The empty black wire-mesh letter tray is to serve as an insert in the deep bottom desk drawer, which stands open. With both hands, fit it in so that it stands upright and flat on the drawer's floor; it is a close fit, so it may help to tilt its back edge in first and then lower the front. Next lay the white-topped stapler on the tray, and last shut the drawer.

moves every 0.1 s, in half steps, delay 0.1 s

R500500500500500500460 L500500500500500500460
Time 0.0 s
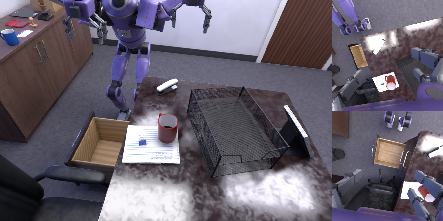C544 R421604462500600500599500489128e352562506 L532591480500600500599500489128e555554557

R516504496503510497460 L510504494503510497460
R541508492506524491460 L527512484506524493460
R557512486509532490500 L538520475508534492500
R562514485511534490460 L542522474508536492500
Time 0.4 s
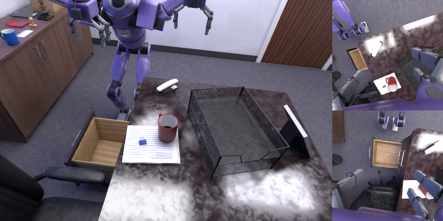C544 R428605460505600504597496474113e357563503 L536593477504600504596497473119e556556552

R559514486511534488460 L539518477507534489460
R557512488509534488471e531502485 L537516479507534489460
R557512488509534488500e528502489 L537518477507536489461
R561512487509534488500e528506487 L540520475507536489500
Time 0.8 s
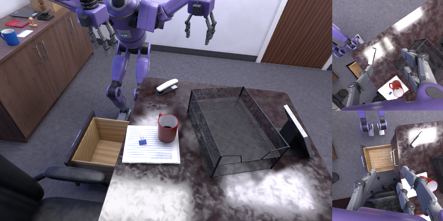C544 R441608457515598509586492449065e364564499 L545597472513599507585493448080e556559546

R559514486509534488500e526508486 L540520475507536489500
R559512486509534488500 L540516475506536491500
R559512486509536488500 L537516477506536491500
R559512486509536488500 L539518477507534489500
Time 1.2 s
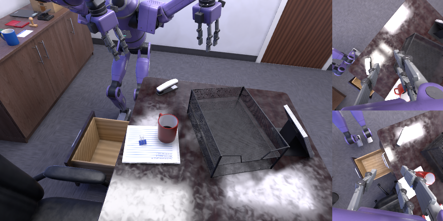C544 R455611454526596511568490428065e371566495 L554601466521597508567491427048e556561542

R557514486507534487500 L540520475507536489500
R557514486507534487500 L538518475507536489500
R559512486509534488500 L539518477507536489500
R559510486509534488500e524502494 L540518475507536489500
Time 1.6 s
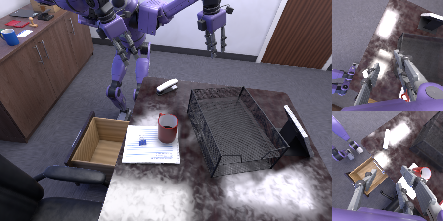C544 R467614451537593510546491412065e376568493 L562605461531595507544492411048e556562538

R559512486509534488500e524500496 L540518475507536489500
R559510486509536488500 L538516475507536489500
R559512486509536488500 L538516475506536491500e503506495
R559512486509534488500 L538518475506536491500
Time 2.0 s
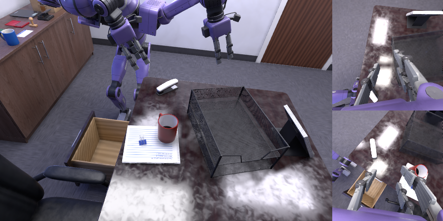C544 R481616448546588506521495402065e382569492 L571609455539592503518496402048e557564536

R557512486509534488500 L539518477507536489500
R557512486509534488500 L540518475507534489500
R558512484507536487500 L538518475507534489500
R560514485507536487500 L538518475506536491500
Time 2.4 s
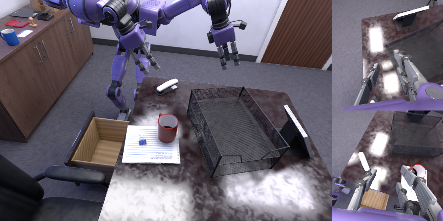C544 R494619445555584499494502400065e389570490 L579613450546589497491501400048e559567535

R559514486509534488500 L538518475506536491500
R559514486509534488500 L540518475507536489500
R558516484509534490500 L538518475507536489500
R557516486509534490500e546490508 L538520475507536489500
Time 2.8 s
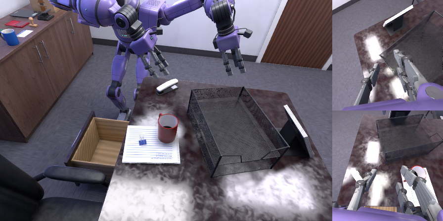C544 R507622441560579490469511406065e397570490 L587617444550586489464509407048e561571535

R557520486509536488500 L538522475507536489500
R557522486507536487500 L538524475506536491500
R558524484507536489500 L538526473506536491500
R560522485509534490500e554510506 L538528475507536489500e513524499
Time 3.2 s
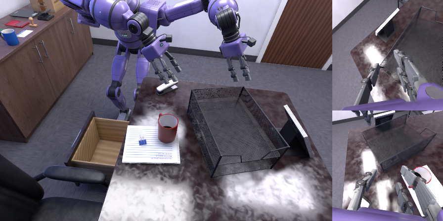C544 R519627438562575479446521418065e408569492 L596623439551583480441517421048e565577535

R559522486509534488500e553520503 L538530475507536489500e512522503
R555526485509536488500e556518508 L536530472506536491500e512522501
R555524485509534490500e562512514 L538530473506536491500
R555522485507532489500e564514517 L540530475507536489500
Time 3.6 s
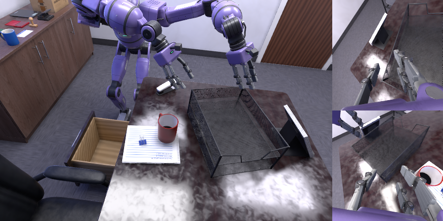C544 R532632435562572469430532436065e421573494 L604629433550581471424526441048e567582536

R553522487507532489500e564520517 L538530475507536489500
R549520488506532491500e565520521 L536530474507536489500
R535514491505522495500e551514519 L528522480506526493500
R517506496501510496500 L513510491
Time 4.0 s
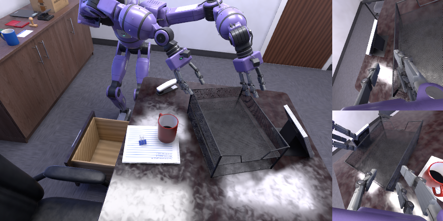C544 R542636432559571460421540454065e433578497 L612635428547580463414534463048e569589535

hold
R496498499
hold
hold
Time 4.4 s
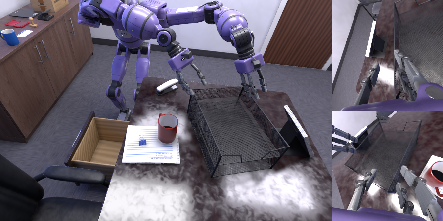C544 R542636432559570459420541455065e434577498 L612636428548580463414534463048e570590534

R502522494 L502522494
R503542490 L503540490
R505550487 L505550489
R505542487 L505546489
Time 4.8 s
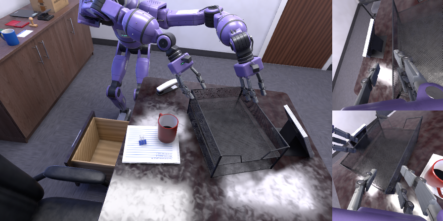C544 R543643430559570459420541455065e435582497 L613643426548580463414534463048e571597533

R503538490 L502540492
R501534490 L502536492
R502534492 L504534493
R502530494 L504532493
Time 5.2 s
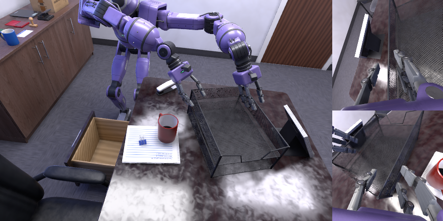C544 R544651428559570459420541455065e437588496 L613651425548580463414534463048e572604531

R501516496 L501516496
hold
R500500500
R500500500500500500460 L502504501500502500460
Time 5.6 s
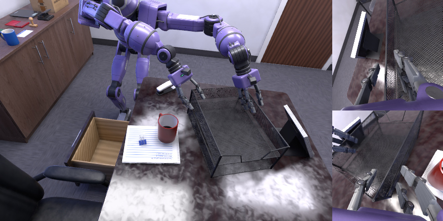C544 R544653428559570459420541455065e438590496 L613653424548580463414534463048e572605531

R500500500500500500460 L502502501500502500460
R500500500500500500460 L500502500500500500460
hold
R501502498500500500460 L500504500501500498460
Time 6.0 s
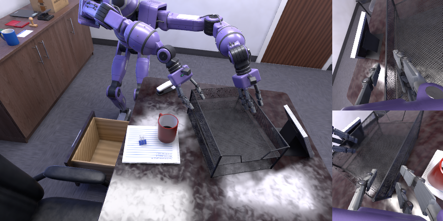C544 R544653428559570459420541455048e437590496 L613653424547580462413534463029e572605531

R500500500500500500460 L501500498500500500470
R498502499501500502469 L504498501
hold
hold
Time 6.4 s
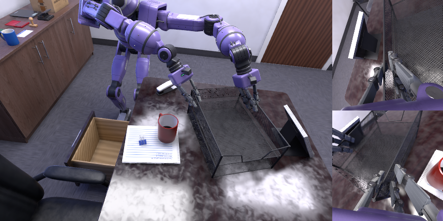C544 R544653427557571459419539456027e439590496 L613653424544581461412531465016e572605531

hold
hold
R505504503500494492500
hold
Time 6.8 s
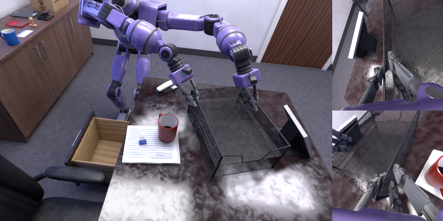C544 R543653427555572458418537457021e440590497 L613653424544581461411531465015e572605531

hold
R495504505501492496500 L500502515500490492500
R486504507502488501500 L490502530500486494500
R477504509503486503500 L479502540499484496500
R473504508505488505500 L472502542501482498500e465380509
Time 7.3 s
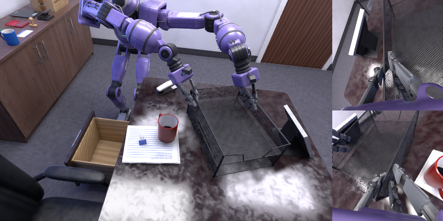C544 R541653428554574459418535455019e438589496 L611653428545581463413530461015e570591534

R471506507506486508500 L470502550501480498500e463400509
R471506509506484510500 L469502556502480499500e468422512
R471506509505486512500 L466502557502478501500
R469506507505486512500 L465502557502478501500
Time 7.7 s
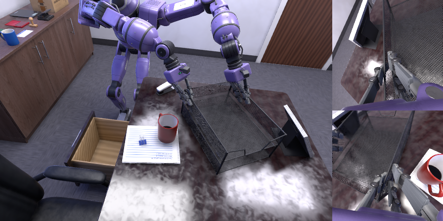C544 R535653429548580464418526449014e435587495 L604653438547582466417527450014e562571538

R469506507505484512500 L462502558502478501500
R470506505505484514500 L460502560504478501500
R472506505504484516500 L458504559504476501500
R474506506504484516500 L458504557504476501500e480470513
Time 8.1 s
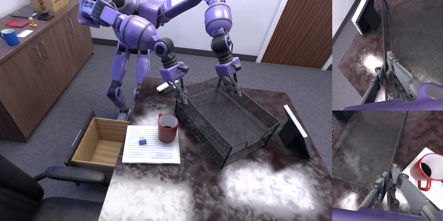C544 R529653429540585467421514441008e434586495 L595653451547583471424521438011e556560543

R476506504502484515500 L459504555504478501500e496488522
R476506504502484515500 L459502553504478501500e509500527
R478504505502484515500 L458504551504478501500e514508526
R481504503500484516500 L458502549504480501500e509504521
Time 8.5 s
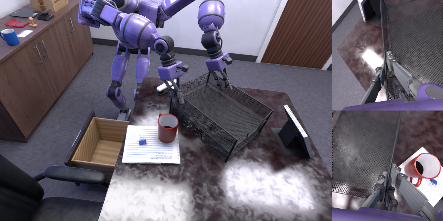C544 R524653429532589468426502433004e434585495 L585653462548584475434516427009e556557550

R483504502498486516500 L459502547504480501500e506502516
R485504502494490515500 L459502545504480499500e509508513
R487504501490492514500 L461502539504480499500e512514511
R488504499486494515500 L464502536504480499500e513516507
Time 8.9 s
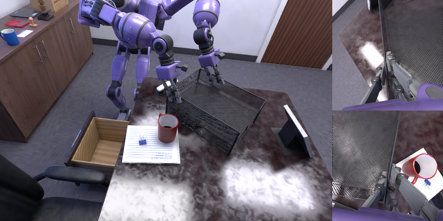C544 R520653430529591470435495424005e432585494 L577653471548585479442513419007e557557557

R492504498484498514500 L467502531504482499500e510510503
R495504497484500512500 L472502528504484499500
L483502516504488499500
hold
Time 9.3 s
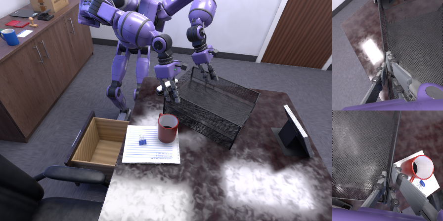C544 R518653431526591467442488419007e431583494 L570653477548586482449511414007e558558559

L497502503
hold
L497500503
R501496496e516488510 L499494504e500492485
R501482496491510504500e513480512 L499480504e496476484
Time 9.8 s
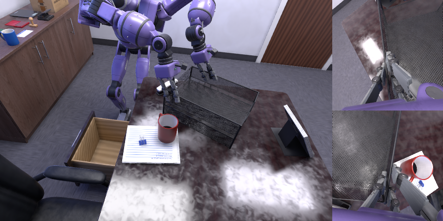C544 R518653431526591467443487419007e431583494 L570653477548586482450510414006e557556559

R502462494e515472514 L499462502e495464486
R501446496e513464514 L499446502e496458491
R503440497e509456515 L499438504502494494500e495454495
R501446496489510501500e509456513 L499442504e500458494
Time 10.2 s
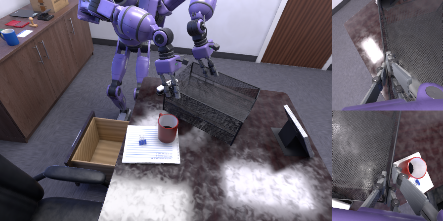C544 R518644431525591468443487419008e432578495 L570643478547586482449510414006e556547560

R502450494e511458513 L499448502e503462490
R501454496e513458514 L499454502e503466488
R501456496e511458513 L499456502e503468488
R501456496e511460513 L499456502e505470489
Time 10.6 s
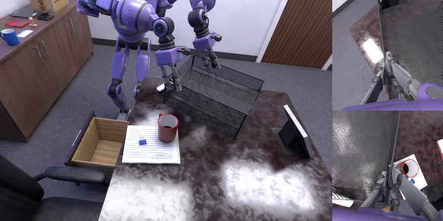C544 R518634430525591467443487419008e432571497 L570633477547586482449510414006e556538560

R501456496e511460513 L499456502e505470489
R501458496e511460513 L499460504e505470489
R501460498e510460511 L499460504e505470487
R501456498e510460511 L499456502e505470487
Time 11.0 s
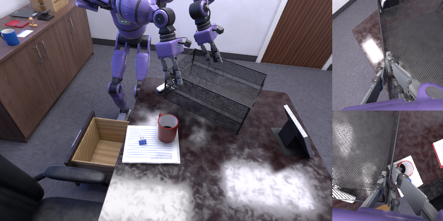C544 R518626430525591467443486419008e433564498 L570625477547586482449510414006e557531561

R501458496e512462511 L501456502e507470487
R502468499e512466511 L499466504e510474484
R501480498e510474509 L499478504505494495500e509482482
R501494498e507488504 L499490504
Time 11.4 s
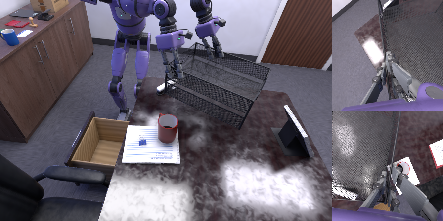C544 R518619430525591467443486419008e433559499 L570618477547586482449510415006e558524560

hold
hold
hold
L499494504
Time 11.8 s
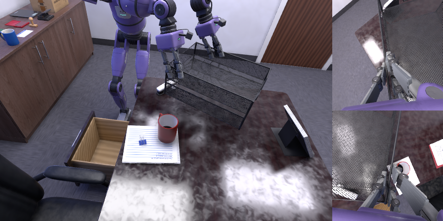C544 R518619430525591467443487419008e433559499 L570618477547586482449510415006e558524560

hold
Le521524491
Le534542494
Le533546494
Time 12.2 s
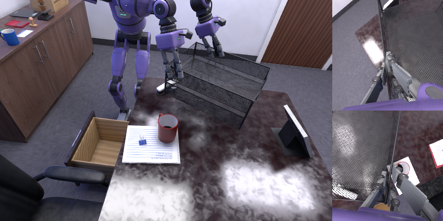C544 R518619430525591467443486419008e433559499 L570618477547586482449510415006e561527561

Le529546493
Le529546493
Le527544492
Le523542490
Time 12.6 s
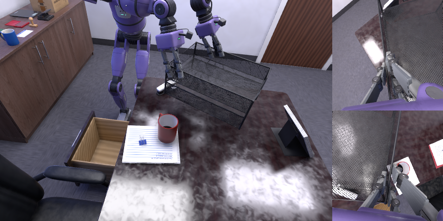C544 R518619430525591467443486419008e433559499 L570618477547586482449510415006e567535563

Le520540489
Le516536486
Le516534486
Le516534488
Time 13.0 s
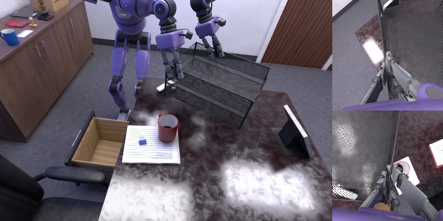C544 R518619430525591467443486419008e433559499 L570618477547586482449510415006e570541564

Le512532485
Le512530487
R501496496 Le510528484
Le509528482
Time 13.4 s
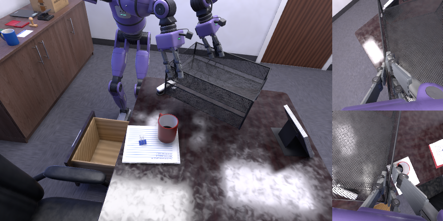C544 R518619430525591467443486419008e433559499 L570618477547586482449510415006e572546564

Le508526484
Le506524483
R492492498493508504500 L488494507505492497500
R480484499494504507500 L467492516506488500500
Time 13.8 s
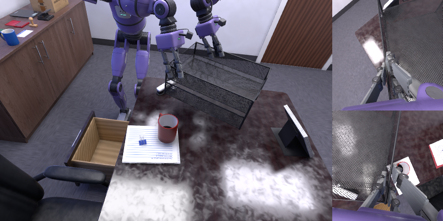C544 R518619430525591467443486419008e433559499 L569618478547587483450510414006e574550564

R469478498494500509500 L451488520508484502500
R465478499493500511500 L447486521507484504500
R467478500493500511500 L447488521509484504500
R468478498493498511500 L447488521509484504500
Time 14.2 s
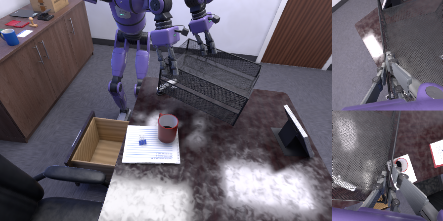C544 R511615431522593471450485415008e428556497 L558616482543590488456509411006e574550562

R468476498493498511500 L445488521509484504500
R465476499493498511500 L443486522509484506500
R467476502493496511500 L440486524509482506500
R465476501493496511500 L438486523509482506500
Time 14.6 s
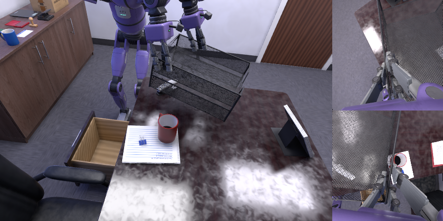C544 R503611431517595475459484410008e424553496 L546614486537593494463508407005e573551558

R465476501495496511500 L436484523511482507500
R465476501495494513500 L432484524510482509500
R465476501493494513500 L432484524510482509500
R464474503493494513500 L429482525510482509500
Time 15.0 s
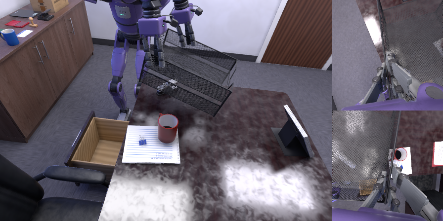C544 R495606432511597479470483406008e420550496 L531611491529596500472508404005e572551552

R462474504493492513500 L424482524510480509500
R458476503493492513500 L422482523512480509500
R453480504493494511500 L418484522512482509500
R447482505493494511500 L414486521512484509500
